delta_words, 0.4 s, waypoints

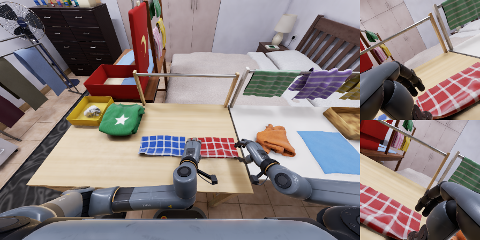R 281 547 259, -21 91 36, 4 -36 93, 40, tips 17 19 124, 26 75 125, 6 75 125, -15 75 121. L 85 546 264, 24 91 35, -5 37 -93, 40, tips 17 -19 124, 26 -75 124, 6 -75 125, -15 -75 121. Base. Head 0 50. Camera 1401, 0 77 64, 100 0 0

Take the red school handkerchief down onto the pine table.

R right 15 up 47 away 25 tipnear 3 ccw 4 tipright 3t500500500i500500500m500500500r500500500 L right 22 up 24 away 11 tipnear 2 cw 18 tipleft 8 close 1t500499500i500500500m500501500r500501500 B500500500
